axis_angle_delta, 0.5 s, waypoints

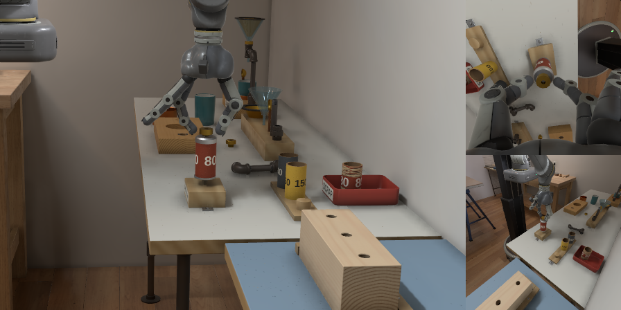R 465 -263 992, 0 -1 -100, -92 39 0, 39, tips 0 -32 176, 30 123 159, 0 30 178, -30 123 159. Camera 56 -1859 1330, 28 93 -24, 96 -28 3

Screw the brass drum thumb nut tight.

position: 0.0 0.1 0.0; rotation: 0.01 0.01 -1.00 0.8; gripper: 2.8; thumb: 0.0 0.5 0.0; index: 0.0 0.2 -0.2; middle: 0.0 -0.7 0.0; ring: 0.0 0.3 -0.3
